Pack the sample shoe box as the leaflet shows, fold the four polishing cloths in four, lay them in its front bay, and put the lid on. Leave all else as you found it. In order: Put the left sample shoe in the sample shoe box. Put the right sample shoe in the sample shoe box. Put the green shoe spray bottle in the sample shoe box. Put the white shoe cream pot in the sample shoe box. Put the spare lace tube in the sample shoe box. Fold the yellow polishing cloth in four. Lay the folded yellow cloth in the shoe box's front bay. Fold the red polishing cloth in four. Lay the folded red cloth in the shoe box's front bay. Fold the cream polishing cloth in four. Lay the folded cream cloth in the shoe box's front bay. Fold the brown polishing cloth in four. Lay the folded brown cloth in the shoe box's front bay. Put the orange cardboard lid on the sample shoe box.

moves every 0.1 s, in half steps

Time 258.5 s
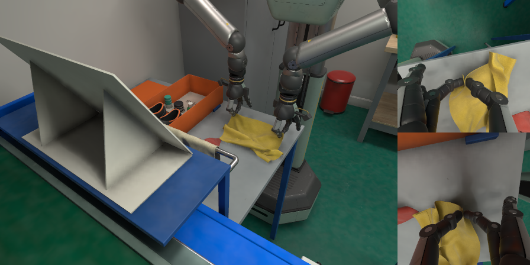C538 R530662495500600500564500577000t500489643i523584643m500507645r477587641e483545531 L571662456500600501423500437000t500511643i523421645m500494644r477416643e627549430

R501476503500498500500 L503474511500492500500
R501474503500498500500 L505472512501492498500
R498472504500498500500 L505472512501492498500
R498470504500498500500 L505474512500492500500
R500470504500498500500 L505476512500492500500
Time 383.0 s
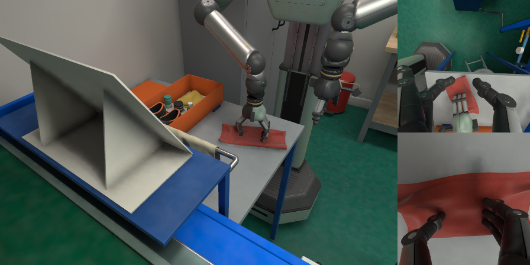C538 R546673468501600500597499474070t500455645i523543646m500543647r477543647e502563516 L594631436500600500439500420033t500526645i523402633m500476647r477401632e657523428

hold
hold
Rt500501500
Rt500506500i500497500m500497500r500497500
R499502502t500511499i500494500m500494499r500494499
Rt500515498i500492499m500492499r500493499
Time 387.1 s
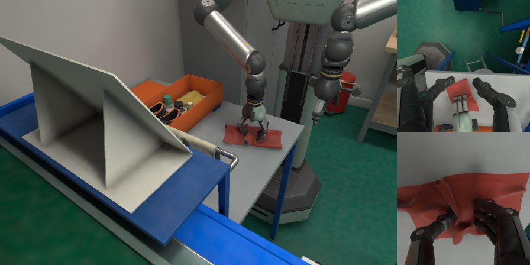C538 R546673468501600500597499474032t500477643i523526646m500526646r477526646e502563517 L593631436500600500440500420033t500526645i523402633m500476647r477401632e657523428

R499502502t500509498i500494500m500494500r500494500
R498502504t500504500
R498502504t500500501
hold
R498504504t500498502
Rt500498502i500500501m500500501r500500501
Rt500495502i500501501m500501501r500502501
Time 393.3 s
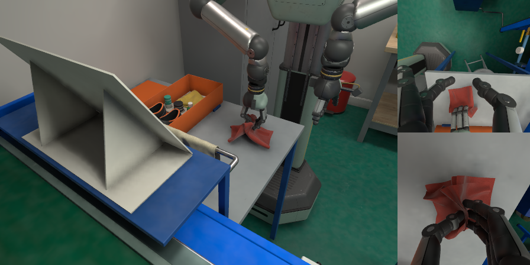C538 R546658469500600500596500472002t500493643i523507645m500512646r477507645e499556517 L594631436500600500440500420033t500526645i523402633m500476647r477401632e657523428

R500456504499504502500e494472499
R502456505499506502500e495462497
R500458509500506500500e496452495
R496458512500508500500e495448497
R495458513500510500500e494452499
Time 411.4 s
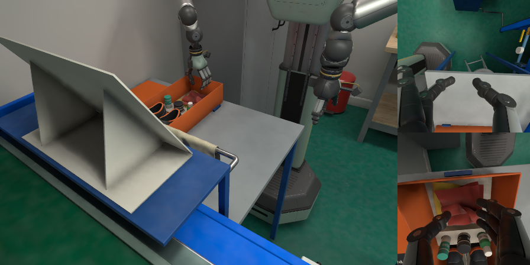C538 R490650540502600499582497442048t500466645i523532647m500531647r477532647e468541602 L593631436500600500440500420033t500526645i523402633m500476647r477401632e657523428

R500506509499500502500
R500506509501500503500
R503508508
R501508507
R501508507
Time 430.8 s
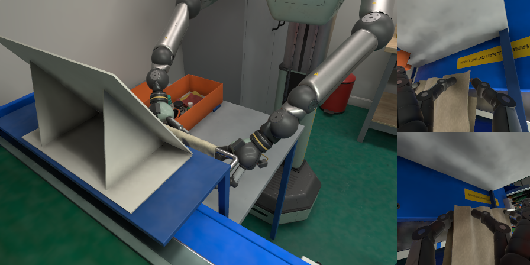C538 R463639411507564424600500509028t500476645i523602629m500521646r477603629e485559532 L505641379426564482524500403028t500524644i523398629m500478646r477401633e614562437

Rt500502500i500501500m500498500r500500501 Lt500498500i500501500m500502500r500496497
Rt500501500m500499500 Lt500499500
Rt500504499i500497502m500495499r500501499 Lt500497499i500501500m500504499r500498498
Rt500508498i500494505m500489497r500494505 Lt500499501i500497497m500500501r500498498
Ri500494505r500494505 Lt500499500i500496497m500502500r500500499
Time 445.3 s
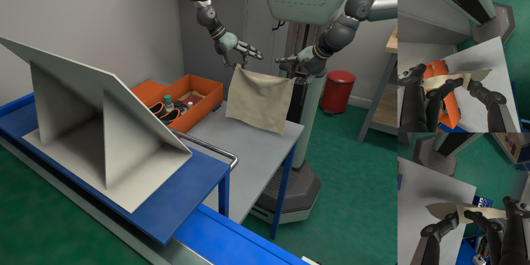C538 R535613502556582493581443483000t500490644i523580645m500507645r477588641e466538576 L580612470475582551543556429000t500510644i523422645m500494645r477414642e672539430

R512494515 L510496514
L507498508
L503498504
hold
R501498503
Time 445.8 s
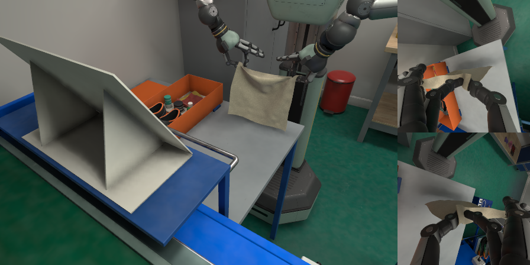C538 R537612504556582493581443483000t500490644i523580645m500507645r477588641e466538577 L581611472475582551543557429000t500510644i523422645m500494645r477414642e673539430

hold
hold
hold
hold
hold
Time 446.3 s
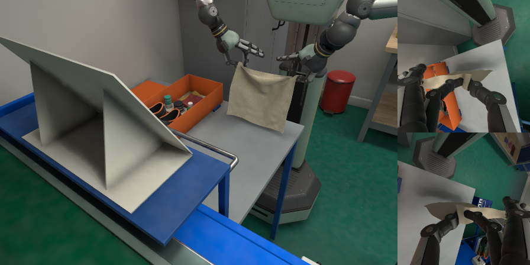C538 R537612504556582493581443483000t500490644i523580645m500507645r477588641e466538577 L581611472475582551543557429000t500510644i523422645m500494645r477414642e673539430

R500500500
hold
hold
hold
hold
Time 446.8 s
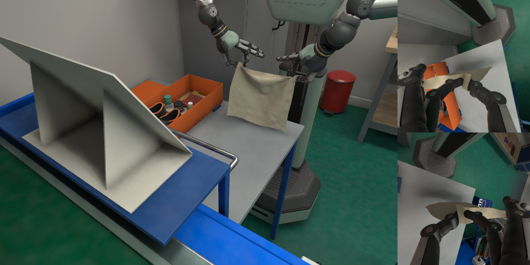C538 R537612504556582493581443483000t500490644i523580645m500507645r477588641e466538577 L581611472475582551543557429000t500510644i523422645m500494645r477414642e673539430

hold
hold
hold
hold
hold
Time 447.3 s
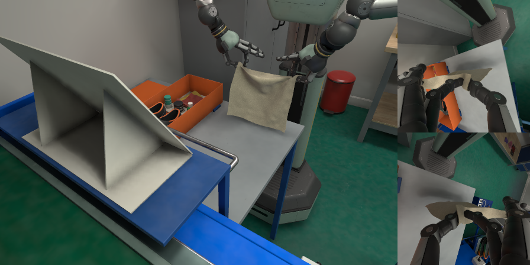C538 R537612504556582493581443483000t500490644i523580645m500507645r477588641e466538577 L581611472475582551543557429000t500510644i523422645m500494645r477414642e673539430

hold
hold
hold
hold
hold
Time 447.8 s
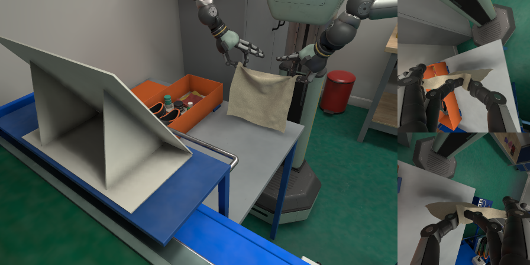C538 R537612504556582493581443483000t500490644i523580645m500507645r477588641e466538577 L581611472475582551543557429000t500510644i523422645m500494645r477414642e673539430

hold
R502508501 L502504501
R502516501 L500508500
R498524499 L499514497
R497528496 L497518494
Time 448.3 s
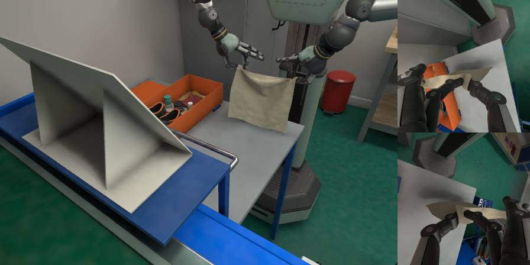C538 R536615503556582493581443483000t500490644i523580645m500507645r477588641e466540576 L581613472475582551542557429000t500510644i523422645m500494645r477414642e673540430

R495526493 L494518490
R490524486499502502500 L490518486
R484520478e500500478 L484516478498498499500
R481514472 L480512474
R477510470 L479510471e472494492
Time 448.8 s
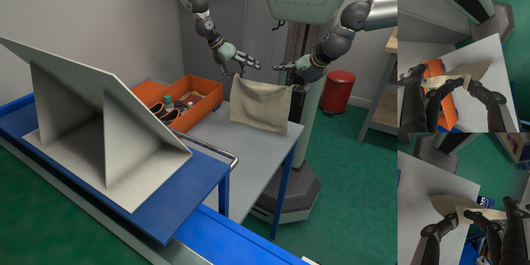C538 R533622498556582492581444483000t500490644i523580645m500507645r477588641e467541572 L577618466475583550543556429000t500510644i523422645m500494645r477414642e668542429

R479510471 L479508471499500502500
R479508471497500501500 L479506471496500503500
R481506472496500503500 L479506471
R479504471 L479506471497500501500
R479504471496500503500 L479506471496500503500
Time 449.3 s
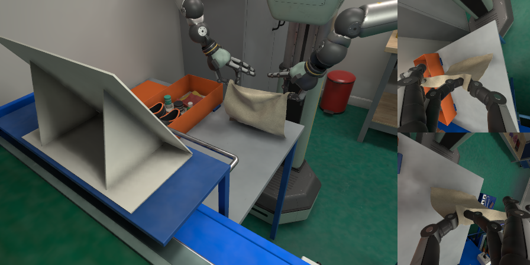C538 R526624489555583491581444483000t500490644i523580645m500507645r477588641e468542566 L571621457474583549543555428000t500510644i523422645m500494645r477414642e662541428

R481508472 L481508472
R480512474496500503500 L483510473496500503500
R482514475 L482514475
R483516476 L482518475
R483520476499500502500 L482520475497500501500
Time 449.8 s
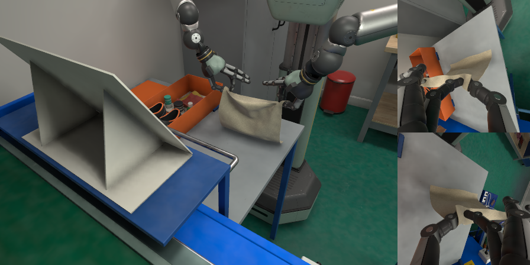C538 R521628481554583490582445485000t500490644i523580645m500507645r477588641e469543560 L565624450473584548542555427000t500510644i523422645m500494645r477414642e656542427

R483522476496502503500 L483522476496500503500
R483522477 L483524477
R483524477 L484524478497498501500
R483522476496500503500 L484522478
R485522476 L485522476497500501500
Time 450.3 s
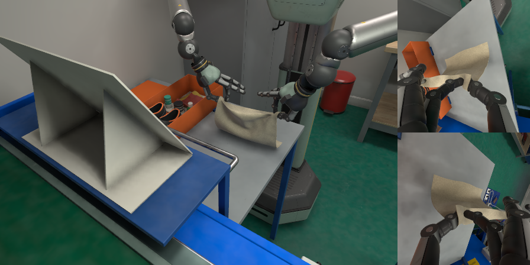C538 R516635474553584488583446485000t500490644i523580645m500507645r477588641e471546554 L560631443472584546541554427000t500510644i523422645m500494645r477414642e650545427

R484522478 L484524478
R486522479 L484524478499500502500
R484522478499500502500e515502467 L484524478
R484524478 L484524478497500501500
R485520481 L485522481
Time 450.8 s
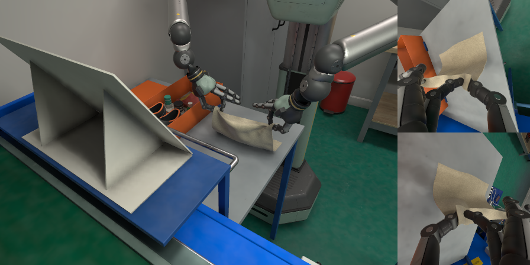C538 R511642467552584487583446486000t500490644i523580645m500507645r477588641e474548547 L555638436472584545540554426000t500510644i523422645m500494645r477414642e642548427

R490520486 L489520483497498501500
R492514489497500501500 L492514489
R495510493 L495510493499500502500
L496504498
hold
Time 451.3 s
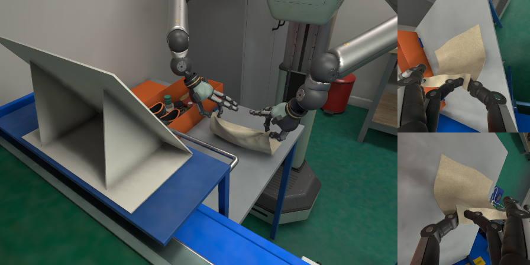C538 R509646464552584486583446487000t500490644i523580645m500507645r477588641e476550543 L553642432471584545540553426000t500510644i523422645m500494645r477414642e638550428

hold
L504498502
hold
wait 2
R499504502 L501504503
R498508504503500499500 L500512504
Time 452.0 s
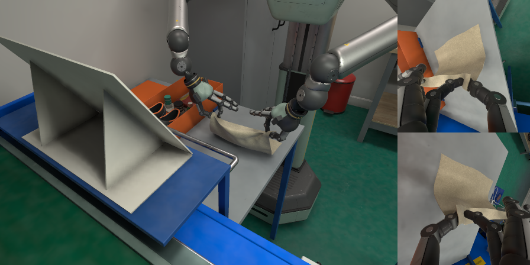C538 R508646464552584486583447486000t500490644i523580645m500507645r477588641e476550543 L553643432471585545540553426000t500510644i523422645m500494645r477414642e638550428

R499512506 L501520507501500498500
R500516509 L502524510
R502516514503500499500 L503524515503500499500
R505514516 L506518519503500499500
R509512521501500498500 L511514522503500499500
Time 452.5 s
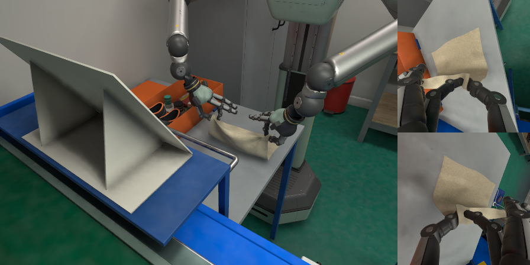C538 R509650467553584488583446485000t500490644i523580645m500507645r477588641e477552543 L553649435472584546541554427000t500510644i523422645m500494645r477414642e637554429

R513510527502500496500 L515512528e504504497
R516508529504500497500 L517510532501500498500
R520508531 L521510533504500497500
R519508528503498499500 L522514532
R516512526 L519514528503500499500
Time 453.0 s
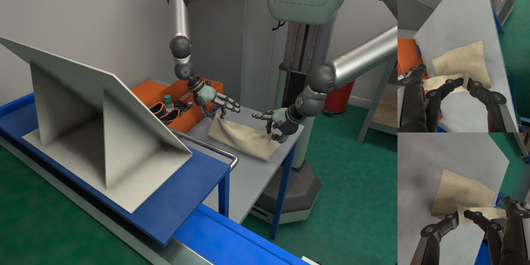C538 R513653474554583491582445484000t500490644i523580645m500507645r477588641e475554548 L558653443473583548542555428000t500510644i523422645m500494645r477414642e641556428

R516516526503500499500 L517514524
R516518526502500496500 L516518526501500498500
R515518524502500496500 L516518526504500497500
R515520524 L516518526
R516520522503500499500 L515520524501500498500
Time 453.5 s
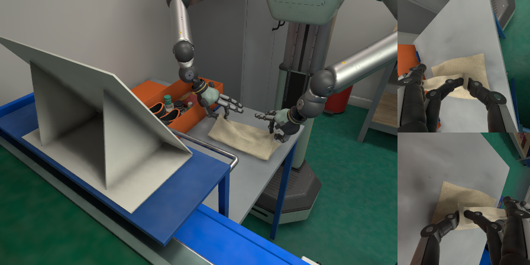C538 R517659480556582492581444483000t500490644i523580645m500507645r477588641e474558551 L562658450474583550543556429000t500510644i523422645m500494645r477414642e644559429

R514520521 L516522522501500498500
R514524521 L515522519
R512524520 L515524519
R511522517e503508495 L513524518
R510522514 L510522514
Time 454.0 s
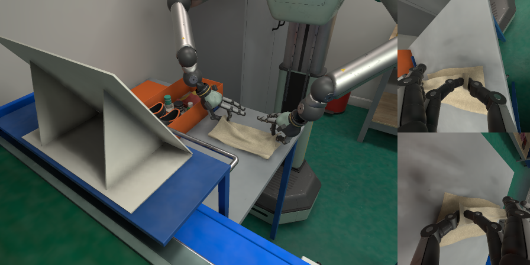C538 R520665485556582493581443483000t500490644i523580645m500507645r477588641e474561553 L565665455475583551543556429000t500510644i523422645m500494645r477414642e646563430

R508518511 L508516511
R505512507 L505512507
R503504504
L503500504
hold
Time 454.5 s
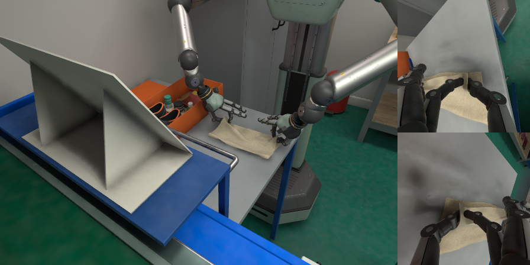C538 R521668486556582493581443483000t500490644i523580645m500507645r477588641e475562553 L567668456475583551543556429000t500510644i523422645m500494645r477414642e647565431

hold
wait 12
R502504505 L498504499
R500508509t500506498 L496508495t500494498
R501506507m500492496 L497506496t500495498m500507497
R500502504t500505498m500493497 Lr500497498
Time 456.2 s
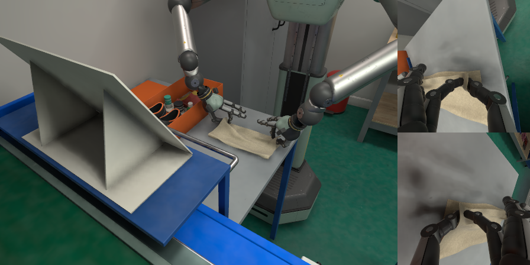C538 R521669487556582493581443483000t500490644i523580645m500507645r477588641e475563554 L566669455475583551543556429000t500510644i523422645m500493645r477414642e645565431

Rt500503499i500506497m500495498r500504497 Lt500497499i500493497m500504499r500496497
Rt500499500i500513493m500501500 Lt500501500i500483490m500499500r500489492
Rt500495501i500519487m500506501r500510492 Lt500505501i500482489m500494501
Rt500495501i500515489m500506501r500511492 Lt500506501i500486491m500493501r500485488
Ri500511491m500505501 Li500489491
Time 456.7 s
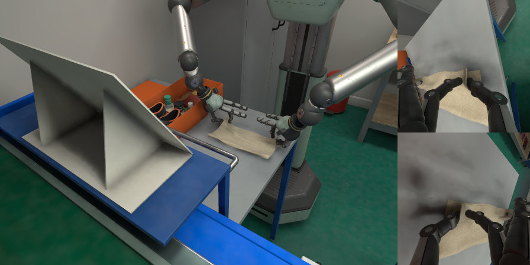C538 R521670488556582493581443483007t500487645i523597634m500511646r477593637e475563554 L566669455475583551543556429007t500513645i523404635m500489646r477404635e645565431

hold
Lt500501500m500499500
Rt500498500m500501500r500504497 Lt500502500m500499500
Rt500497500m500502500r500504496 Lt500502500m500498500
Rm500502500r500504496 Li500496496
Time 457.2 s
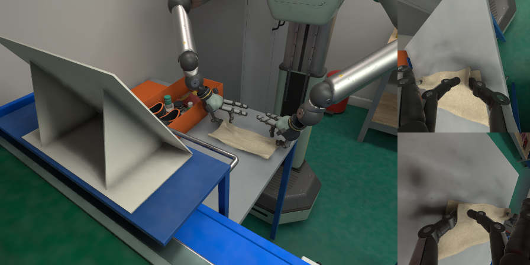C538 R521670488556582493581443483013t500484645i523602629m500514647r477600632e475563554 L566669455475583551543556429014t500516645i523402633m500485646r477399631e645565431

hold
Rm500501500 Lt500502500m500499500
Rt500498500m500503500 Lt500503500m500498500
Rt500498500 L502498501i500496496
Rm500502500
